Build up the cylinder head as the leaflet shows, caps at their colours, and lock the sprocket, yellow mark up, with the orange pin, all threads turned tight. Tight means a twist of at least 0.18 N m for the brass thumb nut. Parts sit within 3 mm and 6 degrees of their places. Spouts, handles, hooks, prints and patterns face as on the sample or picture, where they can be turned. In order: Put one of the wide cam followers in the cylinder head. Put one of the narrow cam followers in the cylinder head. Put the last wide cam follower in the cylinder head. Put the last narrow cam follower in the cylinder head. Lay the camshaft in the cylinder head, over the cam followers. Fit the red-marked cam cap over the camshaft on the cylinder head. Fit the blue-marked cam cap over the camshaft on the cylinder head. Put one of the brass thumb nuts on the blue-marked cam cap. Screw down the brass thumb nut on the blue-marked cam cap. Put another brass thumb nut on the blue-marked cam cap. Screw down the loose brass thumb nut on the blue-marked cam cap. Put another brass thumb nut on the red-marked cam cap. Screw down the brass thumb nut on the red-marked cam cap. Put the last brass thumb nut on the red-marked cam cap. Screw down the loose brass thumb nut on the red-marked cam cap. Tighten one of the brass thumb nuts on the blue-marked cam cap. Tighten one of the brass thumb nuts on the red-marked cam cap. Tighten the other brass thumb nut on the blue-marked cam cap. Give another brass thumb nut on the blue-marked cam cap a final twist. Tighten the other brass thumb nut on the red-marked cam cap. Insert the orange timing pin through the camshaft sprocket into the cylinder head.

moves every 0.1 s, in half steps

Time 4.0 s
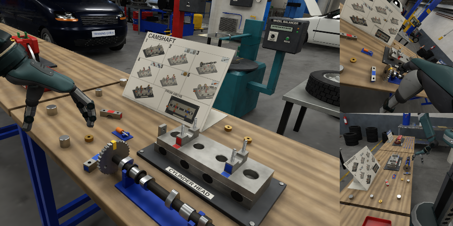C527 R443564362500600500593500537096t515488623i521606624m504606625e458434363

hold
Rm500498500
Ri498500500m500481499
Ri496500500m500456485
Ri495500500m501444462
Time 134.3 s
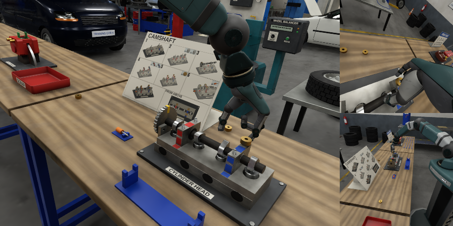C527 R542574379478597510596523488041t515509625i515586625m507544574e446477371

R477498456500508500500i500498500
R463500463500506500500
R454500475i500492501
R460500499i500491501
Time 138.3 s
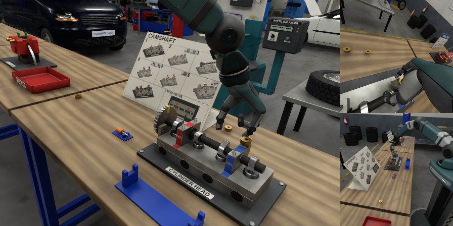C527 R541574381478597507597523492032t515513625i515577626m507544574e445476373

R508500497490474494500t500509500i500494500
R507502499488474493500t500504499i500492498
R508504497488474493500t500502500i500497500
R506504496486474492500t500505499i500493499
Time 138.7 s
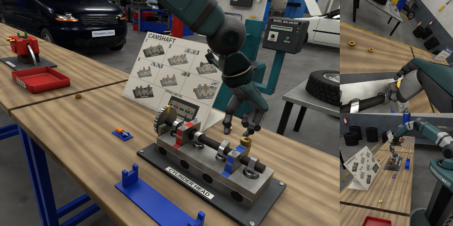C527 R543574380482598497598519507020t515521624i516570625m507544574e446477373

R505502498487472490500t500512498i501489498m500500497
R507502499487474490500t499500500i500501500m499500500
R507502499487474490500t500497501
R503502497486474488500
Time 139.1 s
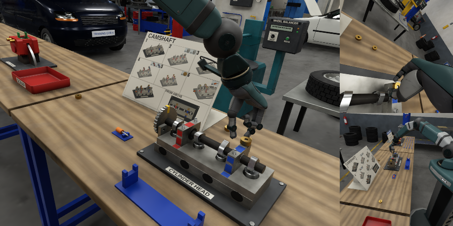C527 R545575379491598482595513527015t515525624i516568625m506544573e445476373

R501502496486474488500m500500501
R499500497486476488500t500499500
R499502497484476485500
R500502496483476484500
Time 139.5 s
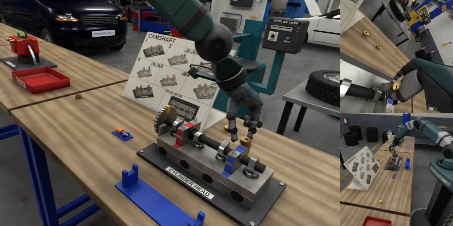C527 R545575378505596471590508543020t515523624i516571625m506544574e444473374

R500502496483476482500
R500502496483478482500
R497504497481478482500
R497504497480478479500
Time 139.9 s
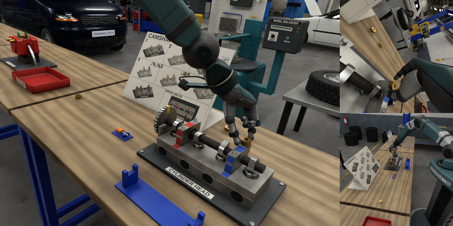C527 R546575376523589461582503557020t515522624i516571625m506544574e443471374

R498504495481480477500
R498502495483482478500
R497502497488488487500
hold
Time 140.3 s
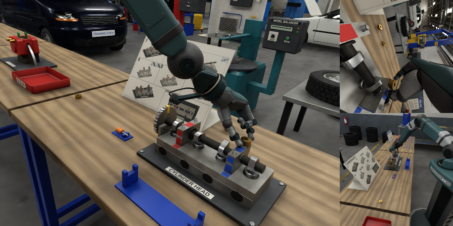C527 R546576375541579455574500567020t515522624i516571625m506544574e443469374

hold
R501500498500500500500t500506500i500496500
hold
hold
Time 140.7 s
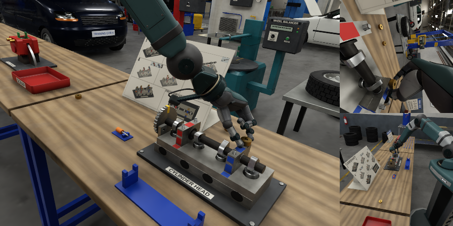C527 R546576375541579455574500567015t515526624i516568625m506544574e443470374

Rt500505500i500496500
Rt500504500i500496500
Rt500499500i499500500
Rt501508498i501492498m500500499
Rt501516495i502484495m500500497
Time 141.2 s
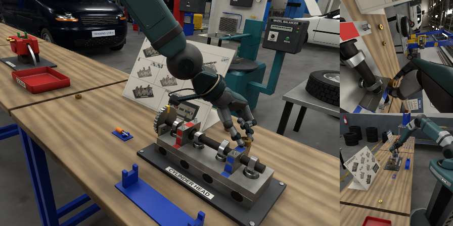C527 R546576375541579455574500567010t516529624i516566625m506544574e443470374

R500500500502502501500t502523492i503477492
R502498501510510508500i503479492m500500497
R504496500517518516500t502522492i504478492m500500497
R504496500523522518500m500500497
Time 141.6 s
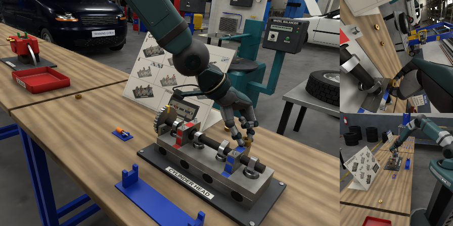C527 R546576375531586459580500560008t515531624i516564625m506544570e443470374

R504496500524524516500m500500497
R503496499523526513500m500500497
R503496497523528513500
R503498497523528512500t504523492m500500497
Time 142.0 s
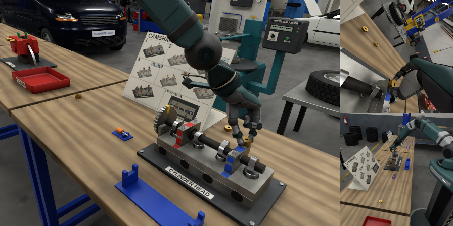C527 R546576375516594469589500546008t514531624i517564625m506544567e444472373

R503498497522528509500
R501498496522528509500i501480493m500500497
R502498494523530507500
R502498494522530505500t508523492m500501498
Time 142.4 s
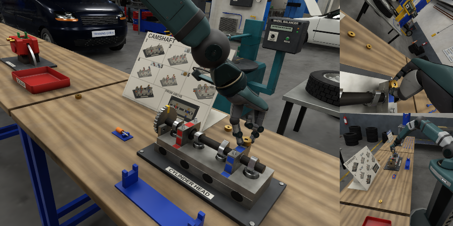C527 R547576375504599484597500523008t511531624i516563625m506544564e444473372

R500496494522530505500
R501498492522530505500
R501498492523532503500
R500498494522532500500t509523492
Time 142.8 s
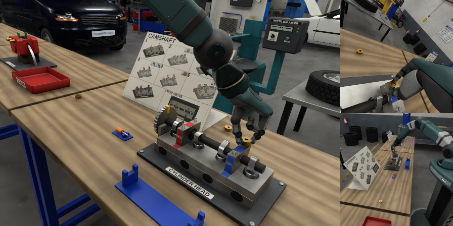C527 R547576375500600500600500500008t511531624i516563625m506545563e445474370

R499498493522530498500
R499498493522530498500
R499500493523530496500t511523492
R497500492521530496500
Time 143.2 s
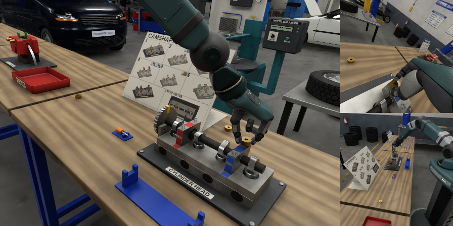C527 R547576375503599514598500481008t510531624i516563625m506545563e444473370

R497500492522530494500
R497500492523530492500
R495502491523530492500
R495502491523530490500t513523492
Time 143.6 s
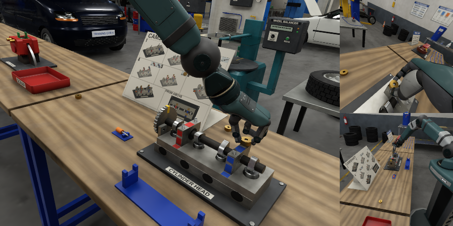C527 R547575375514594530591500458008t510531624i516564625m506545563e444471369

R495502491524528488500
R495502491525528486500
R495502491525526486500t515523492
R493504491524524484500
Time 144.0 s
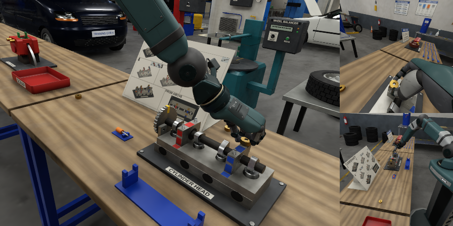C527 R546575375528587541582500443008t510532624i516565625m506545563e443470368

R495504491522522483500
R497502492515514489500
R501500498
hold
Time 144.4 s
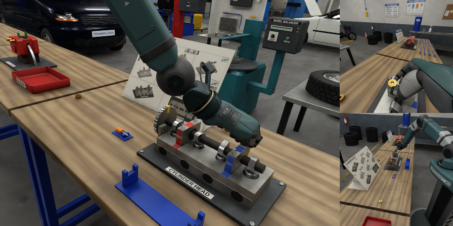C527 R545576374539579546576500435007t513532624i515565625m506545563e443470368

hold
Rt506511497i501489497
Rt499500500i500500501
Rt500498500i500502500
R504500501500500500500t501496500i500504500
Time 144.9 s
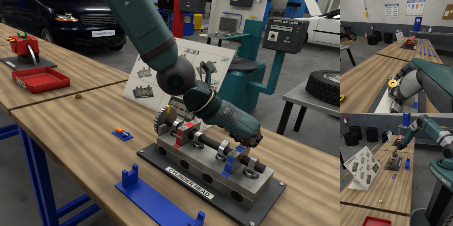C527 R546576374540579546576500435011t511530624i515567626m506545563e443470368

Rt503493500i500505499m500500502
Rt503492500i500506499m500497504
Rt502494500i500502500m500498507
R500498500499498502500i500501500m500498508
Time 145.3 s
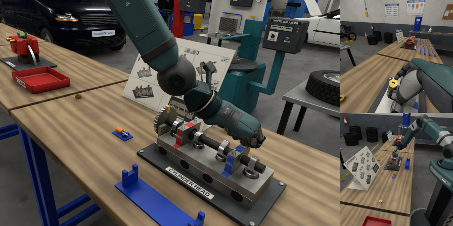C527 R546576374539579546576500435020t514523624i515572625m506543568e443470368

R502496501491492507500m500500506
R504496502481484514500m500500502
R506496502478478517500m500501502
R506498502477476514500
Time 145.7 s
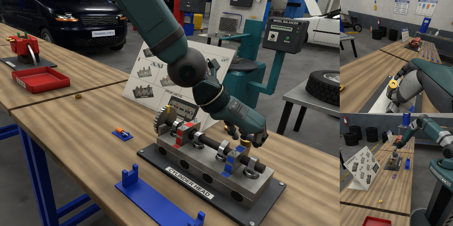C527 R546575374526588540583500445020t515522624i515572625m506543572e443470368

R503498503477476514500
R503498503478476513500m500501502
R503496503478474511500
R503498503478474511500
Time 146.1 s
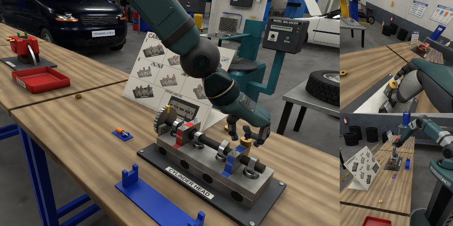C527 R546575374512595528592500462021t515522624i515572625m506544574e443471368

R503498503479474509500
R503500503478472506500
R503500503479472504500
R500500504479472504500
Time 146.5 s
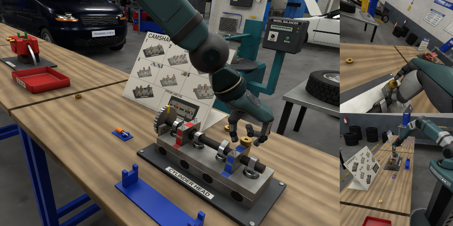C527 R547576374503599514598500481021t515522624i515572625m506544574e444473369

R500498504480472503500
R500498504480472503500
R500498504480472501500
R500500504478470500500
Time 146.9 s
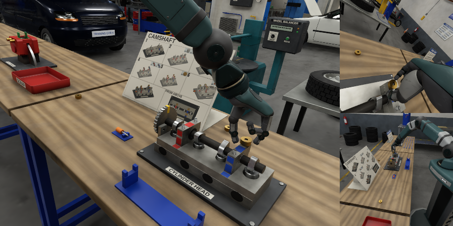C527 R547575374500600499600500502021t515522624i515572625m506544574e444473370

R500502504479470498500
R500500504481474499500
R499500504487484499500
hold
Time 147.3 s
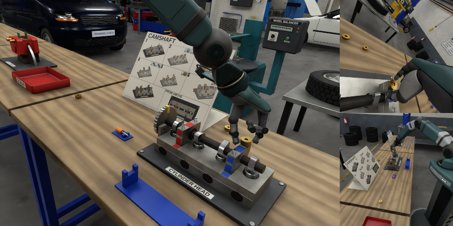C527 R547575375502599487598500518021t515522624i515572625m506544574e445474371

hold
Rt500504500i500496500
hold
R500500500500500500500i500496500
Rt500503500i500496500
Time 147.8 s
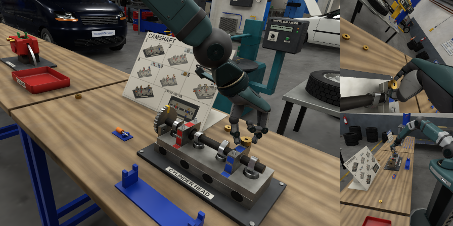C527 R547575375502599487598500518016t515525624i515569625m506544574e445474371

Rt500503500i500496500
Ri500495500
Rt500503500i500495500
Ri501496499
Rt501510498i502489497m500500497
Rt502518495i503482494
R498500499502502501500t502520494i503480493m500500497
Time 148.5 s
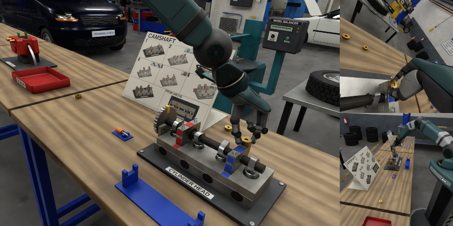C527 R547575375502599487598500518010t515529624i515564625m506544572e445474371

R498500499508512501500t502521493i503479492m500500497
R499498497516522502500t502522493i504477492m500500497
R500498496521528502500m500500497
R500500496522530500500t502519494i504479493m500500497
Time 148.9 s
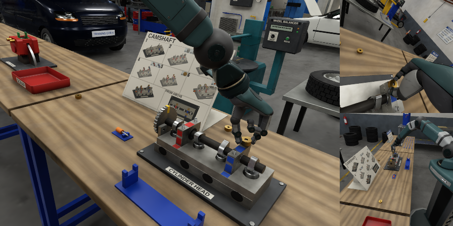C527 R547575375500600499600500502009t514530624i517563625m507544569e445474370

R499500497520530499500t502517495i502482494m500500497
R497500497520528499500t503510497i500489496m500500497
R498500495520528497500t504509498i500490497m500500497
R498500495521528496500i500489497m500500497
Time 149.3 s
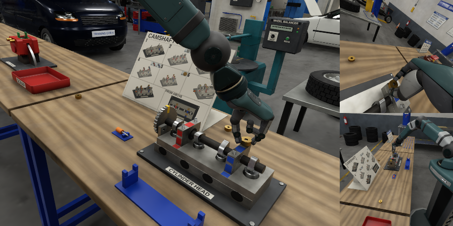C527 R547576375503599514598500481009t512530624i516564625m507544565e444473369

R498500495522528494500t506512497i501486496
R496500494522528494500t507515496i502484495m500501498
R496500494522528494500t507517495i503482494
R496500494523528492500t508519494i503480493
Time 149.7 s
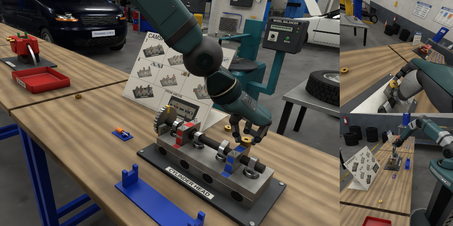C527 R547576375511596527593500463009t512530624i517563626m507545563e444471369

R494502493522526489500t508521493i502478491
R494502493522526487500t509521493
R494502493522526487500t511520493
R492502493523524486500
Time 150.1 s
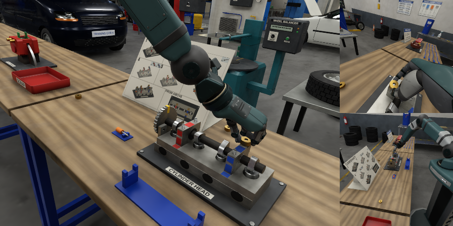C527 R547575375525589539584500446008t509531623i515564625m507545563e443470368

R492504493522522483500
R492504493521520485500
R494502493515514491500t514520494
hold
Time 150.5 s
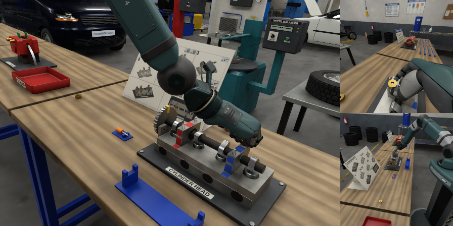C527 R546576374539579546576500435007t512532623i515564625m507545562e443470368

hold
R503498503
Rt508514496i503483495
Rt503505499i501494499
Rt500499500i500501500
Rt500497500i500503500
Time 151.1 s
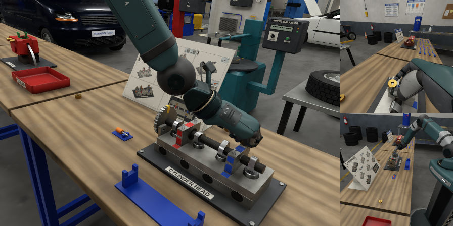C527 R545576374539579546576500435009t511531623i515565626m507545562e443470368

R504500501t501495500i500504499
hold
Rt501497500i500502500
Rt501498500m500499502
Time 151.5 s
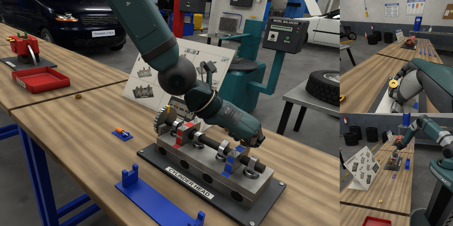C527 R546576374539579546576500435015t512527623i515569625m507545562e443470368

Rt502498501m500499507
Rt502498501m500499508
Rt502498501i500501500m500499507
Rm500500502
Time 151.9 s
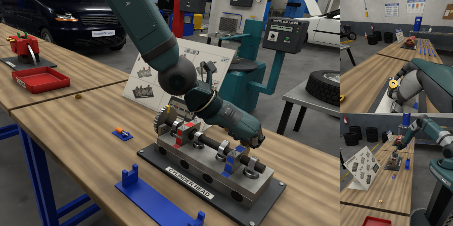C527 R546576374539579546576500435017t514524624i515570625m507544570e443470368

Rm500500502
Rt501498500i500501500m500500502
R502498501491492507500i500501500
R504496501481484514500m500500502
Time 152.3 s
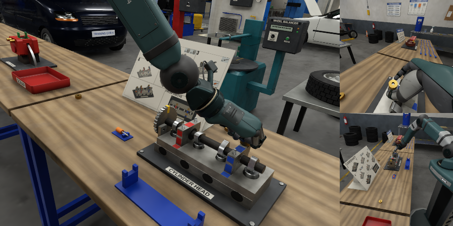C527 R546576374535583544579500438020t515522624i515572625m507543572e443470368

R504496501476478516500m499500502
R504498501477476514500
R503498503477476514500
R505496504478476513500
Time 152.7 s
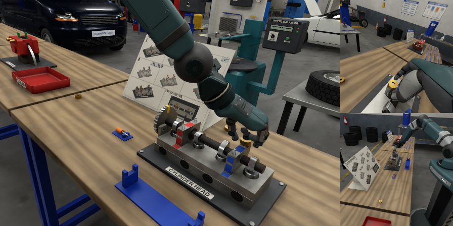C527 R546576374520591535587500451020t515522624i515572625m506543574e443470368

R503496503478474511500
R503498503478474511500
R503500503479474509500
R503500503478472506500
